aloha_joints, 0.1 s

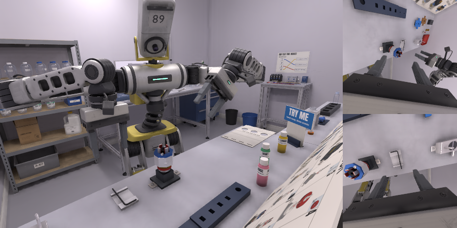R joints 87 69 -75 119 -85 101 40, 372 -286 167, 1 0 -100, 18 -98 0, 70. L joints 88 43 -74 110 -69 63 -114, 409 14 245, 1 -71 -71, 0 -71 71, 70. Torso joints 423. Base. Camera 860 -354 394, -84 45 -28, 48 87 -4
[1.544, 0.745, -1.284, 1.913, -1.196, 1.099, -1.996, 0.64, 1.522, 1.196, -1.303, 2.074, -1.483, 1.767, 0.702, 0.64, 0.423, 0.000, 0.000, 0.000]

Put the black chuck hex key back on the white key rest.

done
